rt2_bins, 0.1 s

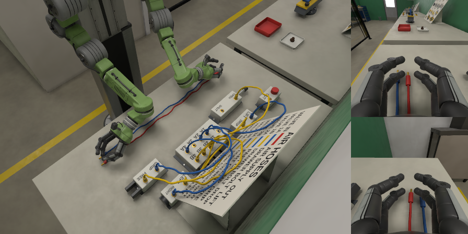R 429 -407 62, 7 -94 -34, -100 -8 0, 20, tips 18 -18 147, 18 18 147, -18 18 147, -18 -18 147. L 421 301 63, 3 94 -33, 100 -4 0, 19, tips 18 18 147, 18 -17 146, -18 -17 146, -18 19 147. Base. Camera 931 -476 939, -41 38 -83, 69 72 -1

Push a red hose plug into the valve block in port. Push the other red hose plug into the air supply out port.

0 128 129 122 128 128 128 215 128 128 128 128 128 128 128 128 128 128 128 128 128 128 122 128 128 128 216 128 128 128 128 128 128 128 128 128 128 128 128 128 128 128
